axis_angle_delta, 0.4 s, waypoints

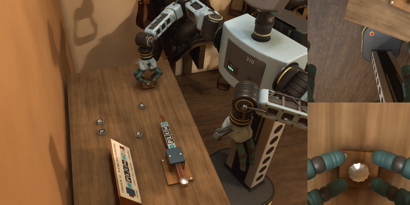R 310 -382 38, 5 20 -98, 97 -26 -1, 25, tips 19 -21 109, 19 21 109, -19 21 109, -19 -21 109. L 400 260 269, 0 0 -100, 0 -100 0, 112, tips 19 66 131, 19 -66 131, -19 -66 131, -19 66 131. Base. Camera 924 654 1071, -38 -61 -70, -84 54 -1

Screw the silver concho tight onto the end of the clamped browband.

right position: 0.1 0.1 -2.3; rotation: -0.47 -0.87 -0.15 0.4; thumb: 0.0 0.0 -0.1; index: 0.0 0.1 0.0; middle: 0.0 0.0 0.0; ring: 0.0 0.0 -0.1
left position: 0.0 0.0 0.0
base: 0.0 0.0 0.0
